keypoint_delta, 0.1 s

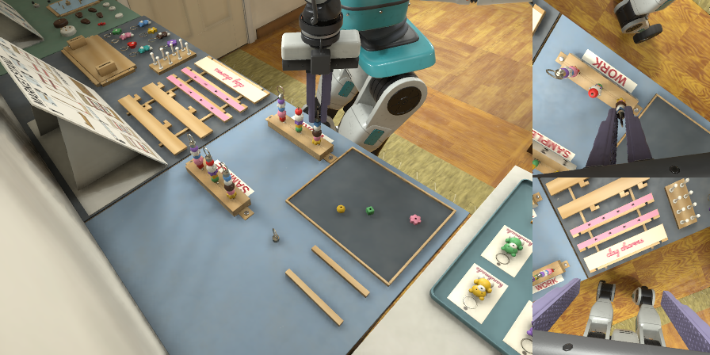R -93 303 841, 0 100 0, -18 0 98, 128. L 67 463 547, 1 100 0, 100 -1 -7, 12. Base. Camera 565, -6 77 64, 100 8 0

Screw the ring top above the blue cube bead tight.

R500500500 L500500500491500487509500513 B500500500
